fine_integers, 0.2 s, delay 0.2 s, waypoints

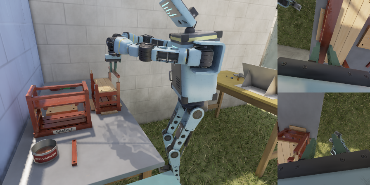R 533 -342 1104, 0 0 -100, -73 -69 0, 45. L 548 -65 1088, 0 0 -100, 95 31 0, 21. Base. Camera 438 1159 1402, -7 -93 -37, -100 6 4
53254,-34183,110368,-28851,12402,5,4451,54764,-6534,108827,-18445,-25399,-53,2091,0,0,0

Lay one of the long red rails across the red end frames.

53258,-34149,110349,-28792,12433,-46,4451,54767,-6548,107792,-18592,-25304,-59,47,42,58,4
